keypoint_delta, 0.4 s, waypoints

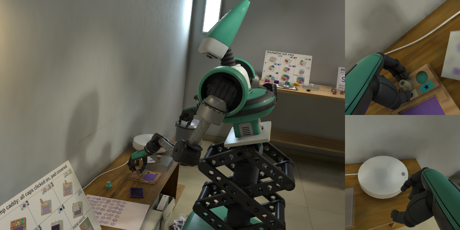R 129 625 2022, -32 90 -29, -66 1 75, 28, tips 15 17 124, 15 77 125, 6 43 74, -10 41 66, -22 39 59. L -105 797 1694, -1 100 2, 97 2 -26, 25, tips 14 -27 124, 24 -66 125, 6 -67 125, -10 -42 57, -22 -41 51. Base. Camera 831, 3 27 96, 100 -10 0

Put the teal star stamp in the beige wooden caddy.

R500500500t500500500i500500500m500500500r500500500l500500500 L500496500513501497487500504t501506501i500493500m500493500r500503507l501502507 B500500500
